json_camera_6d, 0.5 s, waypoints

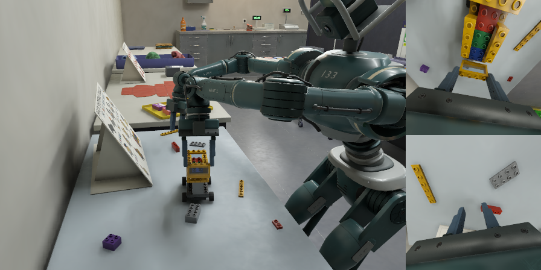R -111 -26 1385, -12 97 20, 76 22 -62, 38. L -12 77 918, 1 100 1, 100 -1 7, 62. Base. Camera 533, 0 -93 -36
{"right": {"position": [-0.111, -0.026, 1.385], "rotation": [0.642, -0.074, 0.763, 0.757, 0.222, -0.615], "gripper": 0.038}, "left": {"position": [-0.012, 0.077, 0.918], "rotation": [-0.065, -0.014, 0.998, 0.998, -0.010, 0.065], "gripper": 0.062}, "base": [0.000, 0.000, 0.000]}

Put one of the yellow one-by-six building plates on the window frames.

{"right": {"position": [-0.149, -0.042, 1.499], "rotation": [0.767, -0.057, 0.639, 0.628, 0.269, -0.730], "gripper": 0.038}, "left": {"position": [-0.012, 0.077, 0.918], "rotation": [-0.063, -0.015, 0.998, 0.998, -0.009, 0.063], "gripper": 0.053}, "base": [0.000, 0.000, 0.000]}
